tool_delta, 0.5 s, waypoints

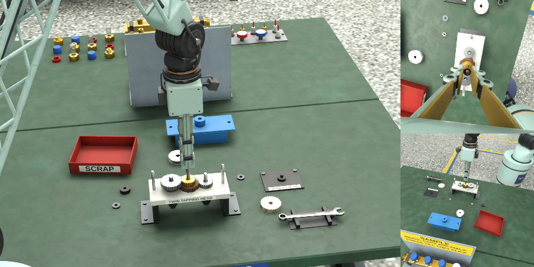R -62 964 1300, 0 100 0, 12 0 -99, 18. Base. Camera 1137, -2 57 82, 100 3 0

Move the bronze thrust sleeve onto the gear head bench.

R492473454500500500482 B500500500
